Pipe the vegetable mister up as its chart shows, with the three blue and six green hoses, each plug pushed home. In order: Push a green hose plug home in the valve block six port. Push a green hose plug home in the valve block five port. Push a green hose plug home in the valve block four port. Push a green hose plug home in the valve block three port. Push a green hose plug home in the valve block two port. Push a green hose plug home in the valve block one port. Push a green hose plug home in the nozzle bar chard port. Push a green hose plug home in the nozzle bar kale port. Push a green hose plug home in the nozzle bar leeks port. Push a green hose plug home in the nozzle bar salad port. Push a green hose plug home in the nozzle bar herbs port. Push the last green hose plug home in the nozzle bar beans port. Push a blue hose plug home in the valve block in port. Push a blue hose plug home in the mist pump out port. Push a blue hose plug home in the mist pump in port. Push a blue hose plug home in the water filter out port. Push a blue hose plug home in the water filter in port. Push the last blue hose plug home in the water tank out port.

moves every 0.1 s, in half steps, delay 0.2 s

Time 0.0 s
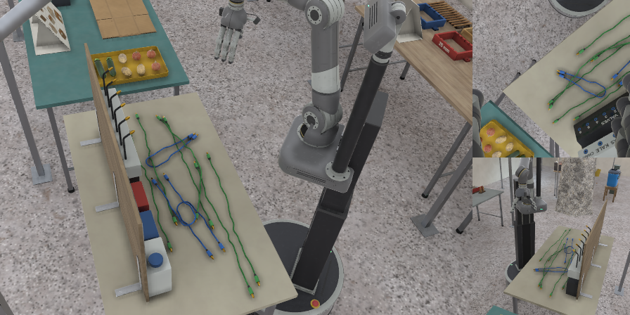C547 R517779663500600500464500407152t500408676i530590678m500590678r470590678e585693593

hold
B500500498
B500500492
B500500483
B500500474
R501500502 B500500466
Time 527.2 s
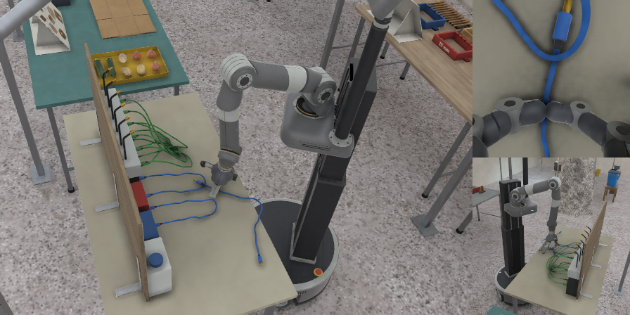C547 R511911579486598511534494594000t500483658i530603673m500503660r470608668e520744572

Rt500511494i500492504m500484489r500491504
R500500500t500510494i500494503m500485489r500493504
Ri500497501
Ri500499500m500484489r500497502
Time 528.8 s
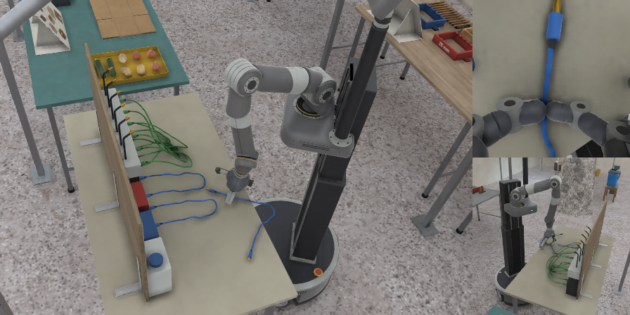C547 R528910569485598510530494595000t500482659i530594677m500504661r470595676e525744563

R506474432502468499500e561470451
R501482429500466500500t500513492i500501500m500481486r500501500e561478451
R497486424500466500500t500512493i500499500m500483488r500499500e559486452
R495490428500468500500i500501500m500482487e556490455
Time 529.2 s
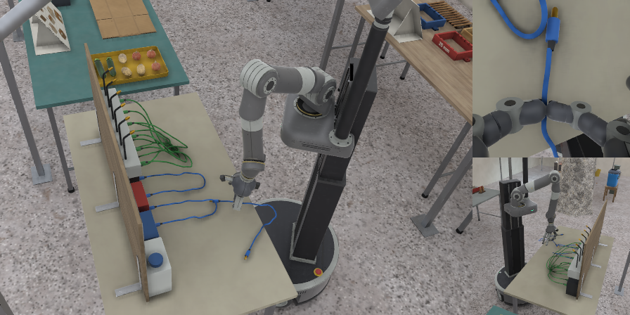C547 R531903555483598506507495600000t500482659i530593677m500504661r470594677e537736553

R492494430500470500500t500511493i500499500m500483488e551498458
R490506437500476500500t500511494i500501500m500484489r500501500e539510462
R486516445500482500500
R481524449498486501500
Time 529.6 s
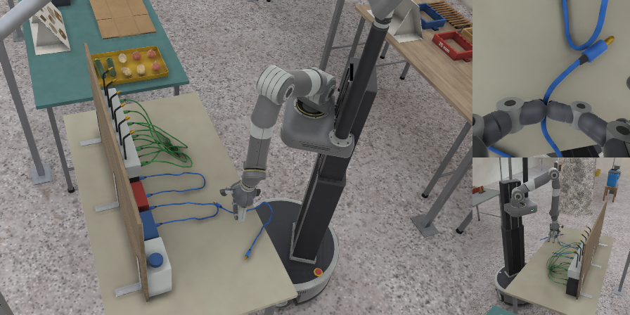C547 R530901539482598502482495598000t500483659i530594677m500504661r470593677e549734543

R479528453498490501500
R478530454500490500500
R480530455500490500500
R483528455498492501500
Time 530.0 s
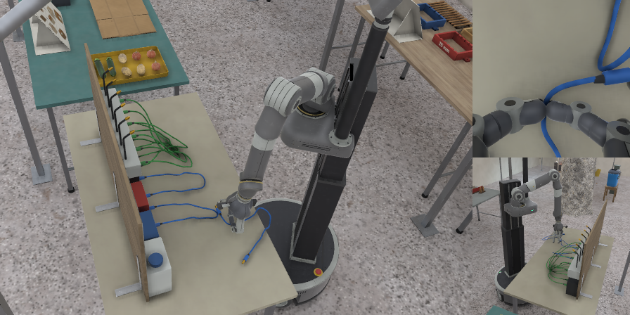C547 R527906527482598500471495596000t500483659i530594677m500504661r470594677e555740535

R482524461498492501500
R487518473500492500500
R493514480t500510494i500501499m500485490r500498501
Rt500505496i500510495m500495494r500504497
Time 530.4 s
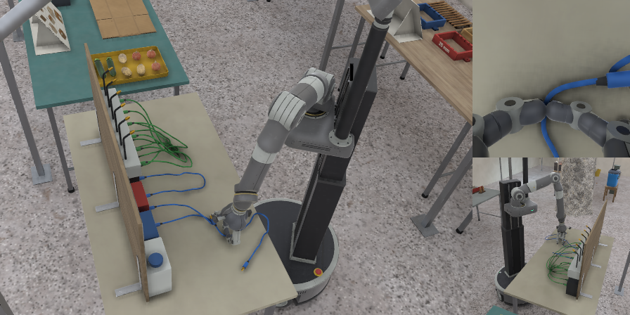C547 R522912518482598499465494593000t500483659i530594677m500504661r470598675e559748528

R496506495t500496498i500519489m500511498r500506497
Rt500492500i500520488m500519499r500514491
Rt500490500i500516489m500519500r500512492
Rt500494501i500513490m500516501r500512491
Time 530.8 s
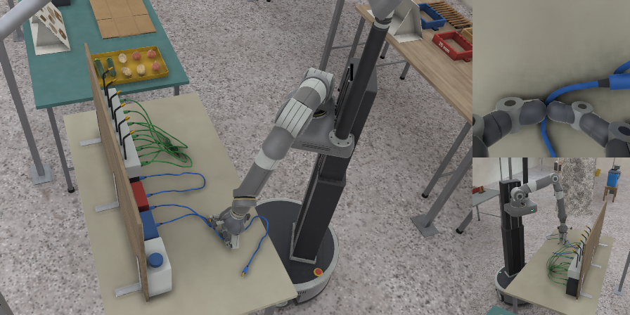C547 R522913515482598500463493593000t500483658i530604672m500506660r470606671e564751525

Rt500497500m500510500r500511491
Rm500507500
Rm500503500r500504497
Rm500501500
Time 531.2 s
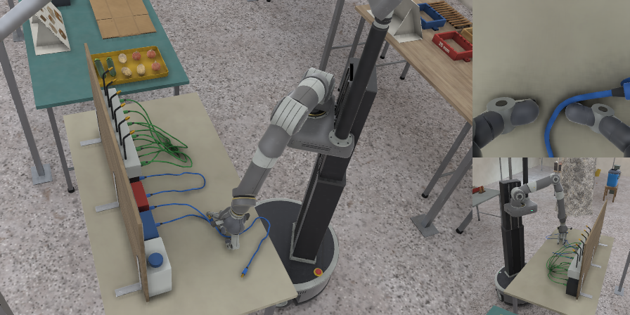C547 R521913515482598499463494593029t500474658i530623658m500527660r470621660e560751527

Rm500499500
Rm500497500
R500496500m500496500
R506486501m500496501
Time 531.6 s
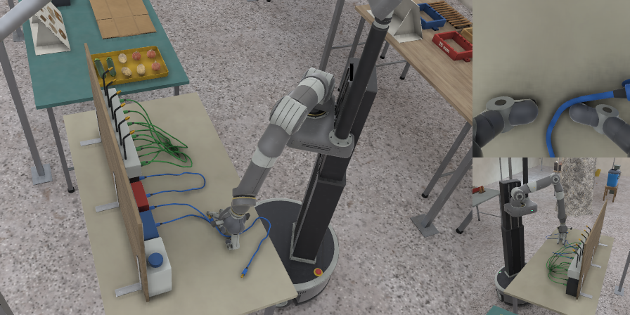C547 R521913515482598498463495593032t500474658i530625657m500529660r470624658e560750527

R512474503m500497501
R516458505m500497501
R519448505
R518458504m500498500
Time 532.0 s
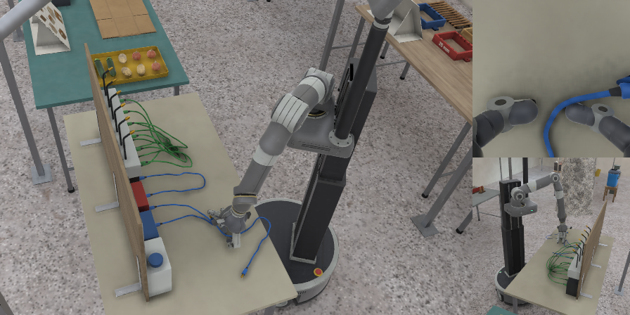C547 R523910516482598498463495593028t500474658i530625657m500525660r470624658e561747528

R512474503
R504488502m500499499
hold
Rm500500499
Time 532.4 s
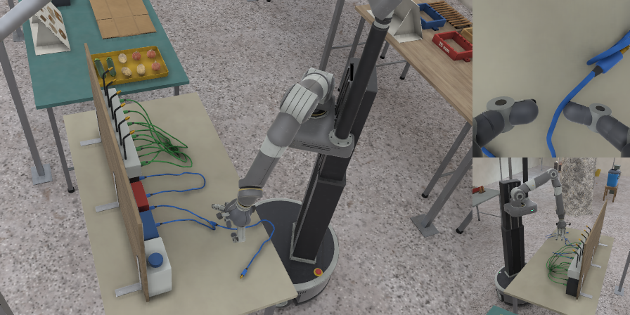C547 R526901516482598498463495593026t500474658i530625657m500523661r470624658e567739529

Rm500501500
hold
hold
hold
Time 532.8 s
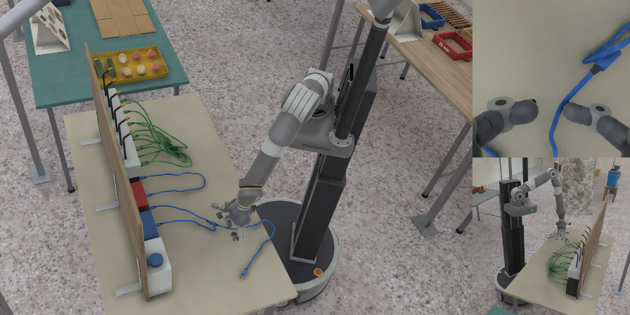C547 R526901516482598498463495593025t500474658i530625657m500523660r470624658e567739529

hold
hold
hold
Rt500505500m500495500
hold
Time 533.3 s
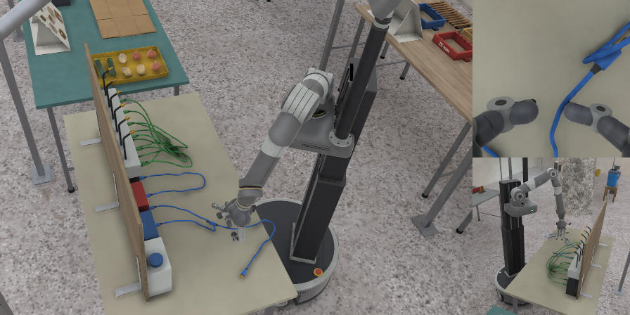C547 R526901516482598498463495593026t500474658i530625657m500523660r470624658e567739529

Rt500505500m500495500
Rt500504500m500494500
Rm500495500
Rt500503500m500494500
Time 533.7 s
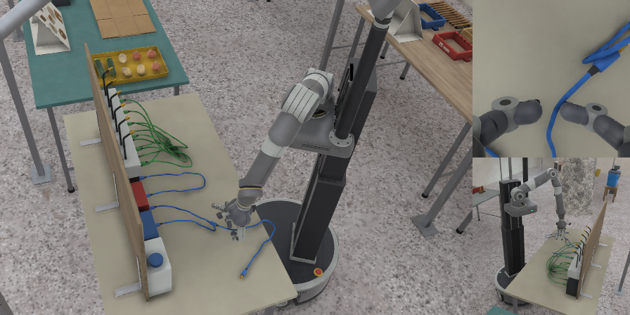C547 R526901516482598498463495593017t500479658i530625657m500519660r470624658e567739529

Rt500504500m500494500
Rt500504500m500494500
Rt500504499m500494499
Rt500505499m500494499
